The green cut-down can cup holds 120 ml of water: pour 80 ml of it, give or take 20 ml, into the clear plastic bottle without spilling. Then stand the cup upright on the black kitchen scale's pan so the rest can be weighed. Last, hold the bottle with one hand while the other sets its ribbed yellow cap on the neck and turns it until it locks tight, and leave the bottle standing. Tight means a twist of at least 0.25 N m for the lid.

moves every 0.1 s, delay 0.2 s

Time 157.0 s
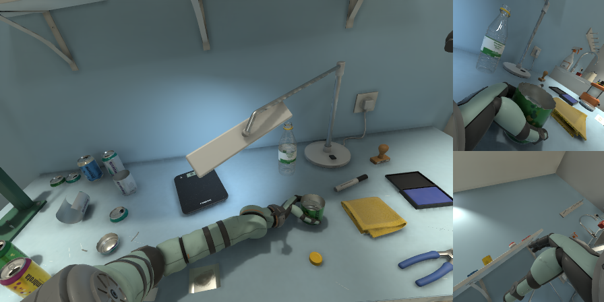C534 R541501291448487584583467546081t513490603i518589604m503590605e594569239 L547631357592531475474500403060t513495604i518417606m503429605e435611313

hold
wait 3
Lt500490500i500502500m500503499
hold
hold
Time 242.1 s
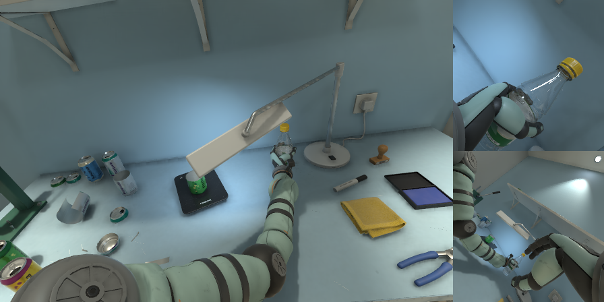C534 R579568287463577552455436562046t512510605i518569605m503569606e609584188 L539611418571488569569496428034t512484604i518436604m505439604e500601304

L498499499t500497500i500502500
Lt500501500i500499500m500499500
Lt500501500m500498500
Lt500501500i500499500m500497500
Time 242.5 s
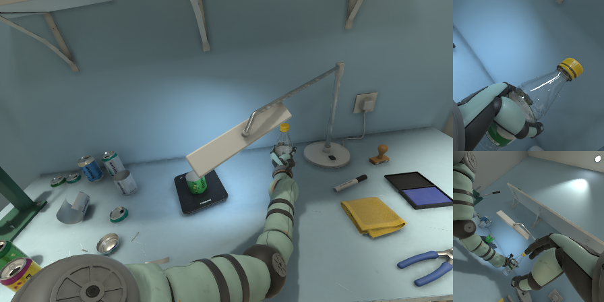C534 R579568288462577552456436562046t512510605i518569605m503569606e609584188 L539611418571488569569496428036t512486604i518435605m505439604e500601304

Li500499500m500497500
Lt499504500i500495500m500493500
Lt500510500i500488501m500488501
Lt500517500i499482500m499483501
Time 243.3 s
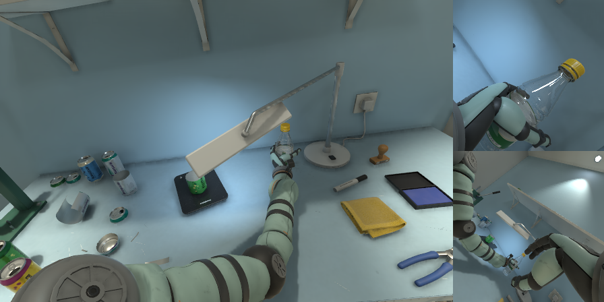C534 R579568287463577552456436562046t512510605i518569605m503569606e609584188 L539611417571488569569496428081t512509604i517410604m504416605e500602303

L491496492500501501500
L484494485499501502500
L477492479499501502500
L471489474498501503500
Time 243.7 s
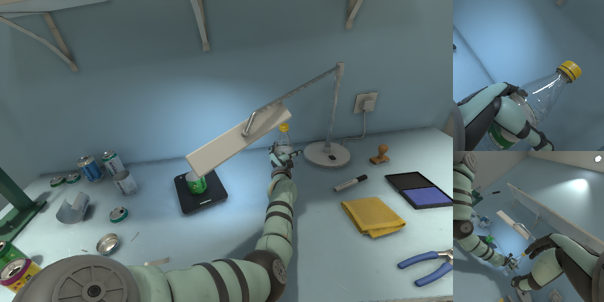C534 R579568287463577552455436562046t512510605i518569605m503569606e609584188 L536610415572489569569497427081t512511603i517410604m504410605e499606298

L468487473497502505500
L467485474496503507500e476524476
L469485476495504509500e468524485
L476488483496503508500e471518493
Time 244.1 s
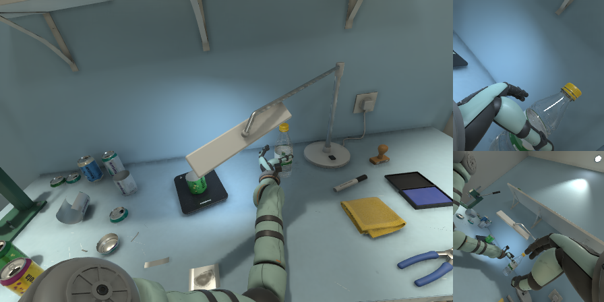C534 R579568287462577552455436562046t512510605i518569605m503569606e609584188 L524606404574497567567498426081t512511603i517410604m504410605e493616284

L485491489497503505500e478511499
L492495495e487505502
hold
hold
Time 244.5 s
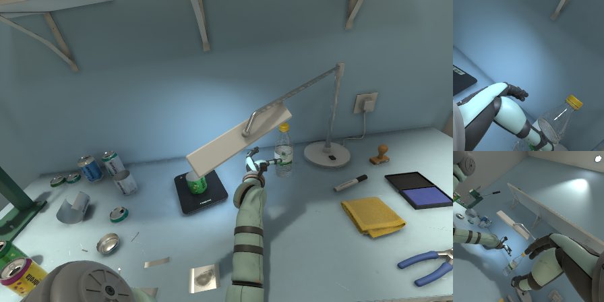C534 R579568287463577552455436562046t512510605i518569605m503569606e609584188 L516602397576508564564500423081t512511603i517410604m504410605e485621282

hold
hold
hold
L498499500
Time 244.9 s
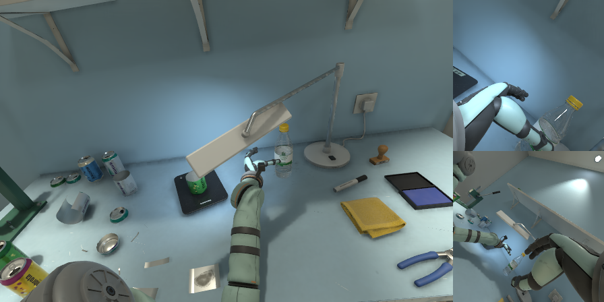C534 R579568287462577552456436562046t512510605i518569605m503569606e609584188 L516602397577509564564500423081t512511603i517410604m504410605e483621282

L497499501
hold
hold
hold
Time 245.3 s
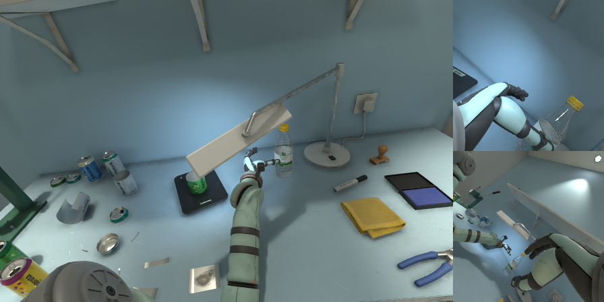C534 R579568287463577552456436562046t512510605i518569605m503569606e609584188 L515602397577508564564500423081t512511603i517410604m504410605e483621283

hold
hold
hold
hold
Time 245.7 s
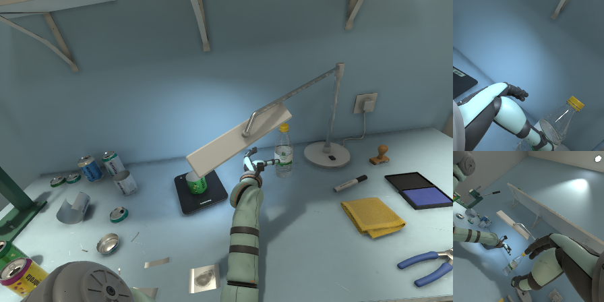C534 R579568287463577552456436563046t512510605i518569605m503569606e609584188 L515602397577509564564500423081t512511603i517410604m504410605e483621282

hold
hold
hold
hold
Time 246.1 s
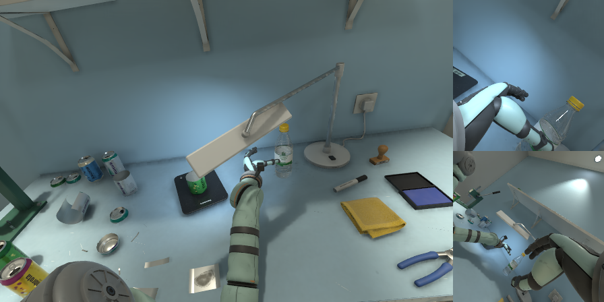C534 R579568287463577552456436563046t512510605i518569605m503569606e609584188 L515602397577508564564500423081t512511603i517410604m504410605e483621282

hold
hold
hold
hold
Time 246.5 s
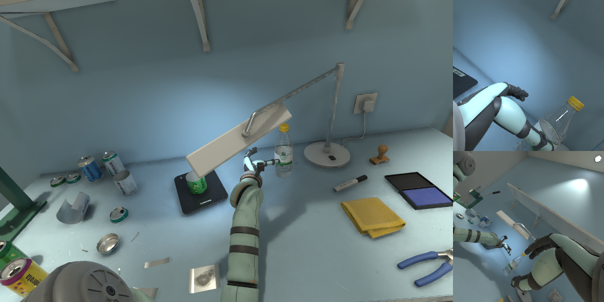C534 R579568287463577552456436563046t512510605i518569605m503569606e609584188 L515602397577508564564500423081t512511603i517410604m504410605e483621282

hold
hold
hold
hold
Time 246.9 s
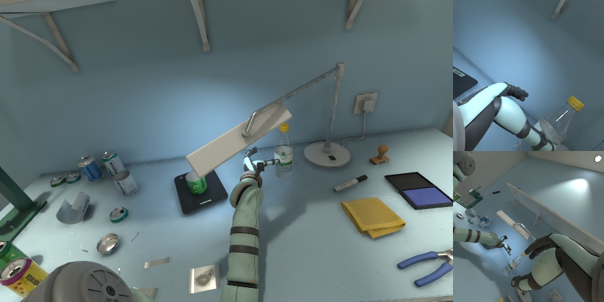C534 R579568287463577552456436563046t512510605i518569605m503569606e609584188 L515602397577508564564500423081t512511603i517410604m504410605e483621282

done
